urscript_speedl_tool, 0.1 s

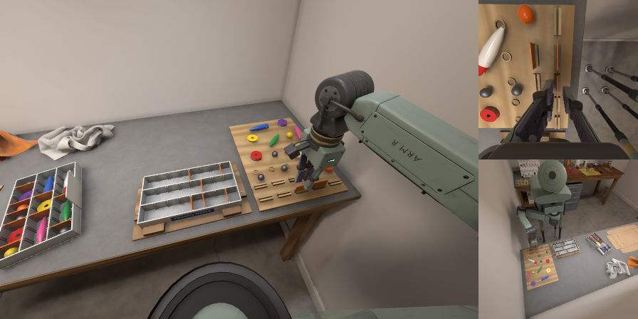R 183 394 302, 0 100 0, 25 0 -97, 16. Base. Head -14 46. Camera 1261, 0 72 69, 100 0 0

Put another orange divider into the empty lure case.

speedl(in_tool([-0.010, -0.003, 0.050, 0.00, 0.00, 0.00]), a=5)
rq_move(221)
set_base([0.000, 0.000, 0.00])
set_head([0.00, 0.00])
